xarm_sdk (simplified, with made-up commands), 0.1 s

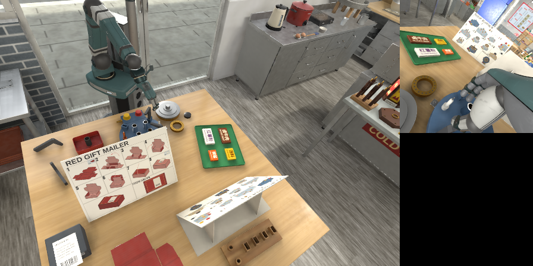R 239 488 169, -9 7 -99, 52 85 1, 40, tips 15 19 124, 24 74 125, 6 75 126. Base. Camera 980 984 1007, -63 -17 -76, -41 90 13
arm.set_servo_cartesian([239.4, 487.7, 168.7, 179.3, -6.8, 148.8])
arm.set_gripper_position(356)
arm.move_thumb(15.0, 19.3, 124.3)
arm.move_index(24.1, 74.3, 125.4)
arm.move_middle(6.3, 74.6, 125.6)
base.move(0.0, 0.0, 0.0)

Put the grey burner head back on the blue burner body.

arm.set_servo_cartesian([193.7, 494.0, 168.5, 179.4, -4.6, 156.8])
arm.set_gripper_position(358)
arm.move_thumb(15.1, 19.0, 124.3)
arm.move_index(24.1, 74.4, 125.3)
arm.move_middle(6.3, 74.7, 125.5)
